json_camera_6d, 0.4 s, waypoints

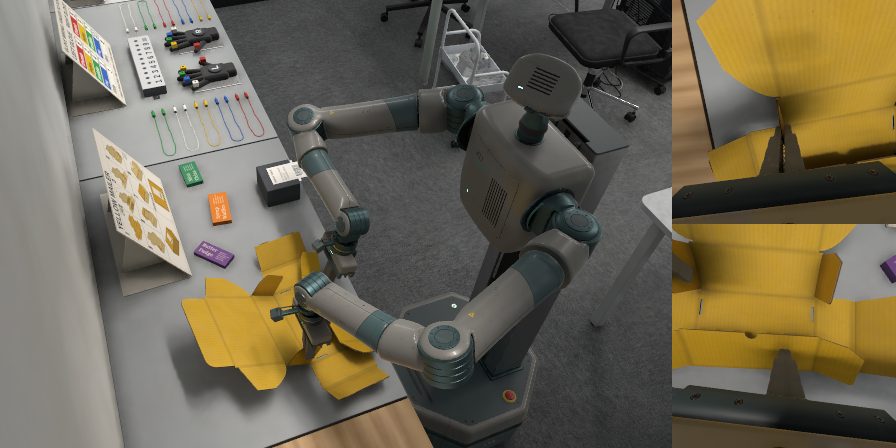R -36 179 1696, -30 71 64, -38 -70 60, 0. L -69 324 1538, -7 68 73, -42 -68 60, 4. Base. Camera 1427, 4 -66 -75
{"right": {"position": [-0.036, 0.179, 1.696], "rotation": [-0.873, 0.067, -0.483, -0.385, -0.703, 0.598], "gripper": 0.000}, "left": {"position": [-0.069, 0.324, 1.538], "rotation": [-0.907, 0.257, -0.334, -0.415, -0.683, 0.601], "gripper": 0.004}, "base": [0.000, 0.000, 0.000]}

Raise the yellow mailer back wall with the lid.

{"right": {"position": [-0.038, 0.184, 1.700], "rotation": [-0.875, 0.071, -0.480, -0.386, -0.700, 0.600], "gripper": 0.000}, "left": {"position": [-0.051, 0.326, 1.559], "rotation": [-0.837, 0.009, -0.547, -0.397, -0.699, 0.595], "gripper": 0.003}, "base": [0.000, 0.000, 0.000]}
